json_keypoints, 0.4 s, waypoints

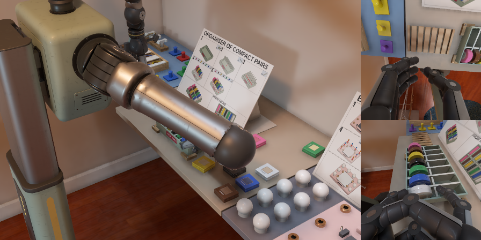R 410 -80 55, 9 83 -55, 100 -8 4, 58, tips 0 -35 138, 23 -44 48, 0 41 147, -23 -45 45. L 405 291 167, 0 0 -100, 1 -100 0, 10, tips 0 15 145, 23 -13 147, 0 -13 147, -23 -13 146. Base. Camera -323 -1212 1020, 43 72 -55, 85 -53 -3
{"right": {"points": [399.6, -180.0, 120.3, 371.3, -76.8, 53.3, 449.4, -83.2, 56.3], "thumb": [0.0, -35.3, 138.3], "index": [23.0, -44.2, 48.3], "middle": [0.0, 40.8, 146.9], "ring": [-23.0, -44.8, 45.3]}, "left": {"points": [404.6, 291.4, 286.7, 404.8, 276.4, 166.7, 404.6, 306.3, 166.7], "thumb": [0.0, 14.6, 144.8], "index": [23.0, -13.1, 146.7], "middle": [0.0, -13.0, 146.9], "ring": [-23.0, -12.6, 146.4]}, "base": [0.0, 0.0, 0.000]}

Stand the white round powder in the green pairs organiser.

{"right": {"points": [399.9, -179.7, 119.6, 368.8, -77.7, 51.9, 447.7, -81.1, 56.8], "thumb": [0.0, -35.7, 138.3], "index": [23.0, -43.2, 48.1], "middle": [0.0, 41.2, 147.0], "ring": [-23.0, -44.5, 43.9]}, "left": {"points": [404.6, 291.4, 286.7, 404.8, 276.5, 166.7, 404.6, 306.2, 166.7], "thumb": [0.0, 13.8, 144.5], "index": [23.0, -13.0, 146.8], "middle": [0.0, -12.9, 146.9], "ring": [-23.0, -12.3, 146.3]}, "base": [0.0, -0.2, 0.000]}
